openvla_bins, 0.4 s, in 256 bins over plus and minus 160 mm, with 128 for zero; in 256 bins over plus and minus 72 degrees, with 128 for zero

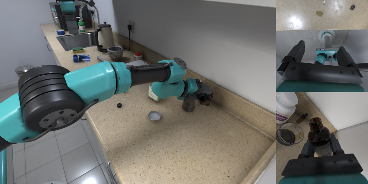R 275 4 606, 93 16 34, 37 -50 -78, 47. L -294 -290 643, -2 80 61, 38 57 -73, 94. Camera 518, 2 -80 -61

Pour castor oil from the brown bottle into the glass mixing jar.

128 128 128 128 128 128 101 128 128 128 128 128 128 255
